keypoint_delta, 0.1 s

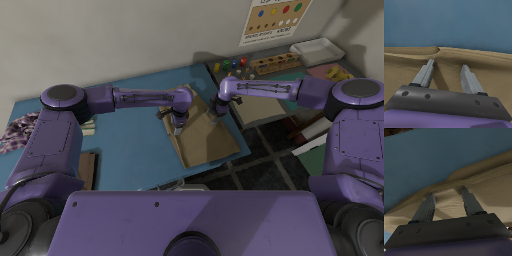R 103 614 392, -23 97 -7, 29 0 -96, 60. L -83 614 333, -23 97 -8, -29 1 96, 61. Base. Head 0 62. Camera 1433, 0 88 47, 100 0 0

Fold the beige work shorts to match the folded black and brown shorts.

R499503499 L498505499500500500500500500 B500500500
